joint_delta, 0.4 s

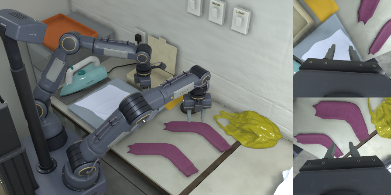R joints 16 30 18 65 -29 87 -53, 536 -335 917, 0 0 -100, 81 -58 0, 45. L joints -30 45 11 67 -24 83 14, 485 -50 900, 0 0 -100, -52 -86 0, 44. Torso joints 346. Base. Camera -329 -1147 2008, 46 62 -64, 79 -62 -3

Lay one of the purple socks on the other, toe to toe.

R568604507416465459252490 L443668512338480506446491 B500500500
